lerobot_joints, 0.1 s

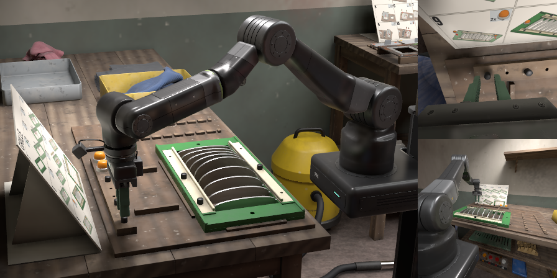R joints -20 66 35 0 79 19, 758 179 926, 0 -1 -100, 0 -100 1, 27. Torso joints 469. Base. Camera 968 1551 1625, -26 -89 -36, -96 28 0
{"j1.pos": -19.7, "j2.pos": 66.1, "j3.pos": 35.1, "j4.pos": -0.2, "j5.pos": 79.1, "j6.pos": 19.5, "grip.pos": 25, "t1.pos": 469.2, "forward.pos": 0.0, "left.pos": 0.0, "turn_left.pos": 0.0}

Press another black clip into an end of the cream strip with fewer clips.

{"j1.pos": -19.7, "j2.pos": 66.1, "j3.pos": 35.5, "j4.pos": -0.3, "j5.pos": 78.5, "j6.pos": 19.5, "grip.pos": 25, "t1.pos": 469.1, "forward.pos": 0.2, "left.pos": -0.1, "turn_left.pos": 0.0}
